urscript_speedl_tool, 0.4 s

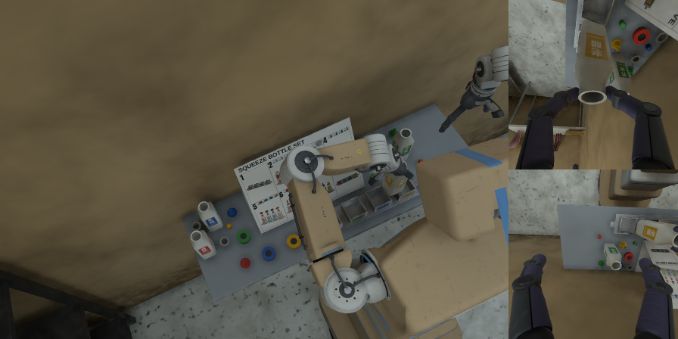R 478 1149 694, 0 100 0, -92 0 -40, 126, tips 0 -74 146, 0 74 147. L 297 1255 601, 38 87 31, -64 1 77, 30, tips 0 23 145, 0 -24 146. Base. Camera 2286, -11 89 44, 99 13 0

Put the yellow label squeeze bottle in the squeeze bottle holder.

speedl(in_tool([0.000, -0.002, 0.000, 0.00, 0.00, 0.00]), a=5) # right
rq_move(0) # right
set_thumb([0.000, 0.000, 0.000]) # right
set_index([0.000, 0.000, 0.000]) # right
speedl(in_tool([-0.071, -0.028, 0.080, -0.02, 0.01, -0.01]), a=5) # left
rq_move(223) # left
set_thumb([0.000, 0.000, 0.000]) # left
set_index([0.000, 0.000, 0.000]) # left
set_base([0.000, 0.000, 0.000])
